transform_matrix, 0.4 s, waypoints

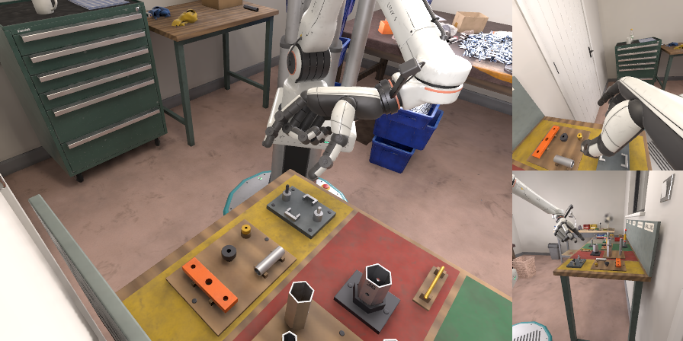R 581 -9 175, 55 -47 -69, -58 -81 9, 66, tips 21 7 176, 21 127 178, 9 62 105, -14 57 94, -30 56 85. Base. Camera 1096 -1 556, -76 -12 -64, -17 99 2
matrix: 0.596 -0.582 0.553 0.581 -0.352 -0.809 -0.471 -0.009 0.722 0.086 -0.687 0.175; gripper: 0.066; thumb: 0.021 0.007 0.176; index: 0.021 0.127 0.178; middle: 0.009 0.062 0.105; ring: -0.014 0.057 0.094; little: -0.030 0.056 0.085
base: 0.000 0.000 0.000

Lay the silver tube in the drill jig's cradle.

matrix: 0.659 -0.555 0.507 0.624 -0.426 -0.832 -0.356 0.016 0.619 0.018 -0.785 0.141; gripper: 0.056; thumb: 0.021 0.016 0.176; index: 0.021 0.119 0.178; ring: -0.014 0.058 0.094
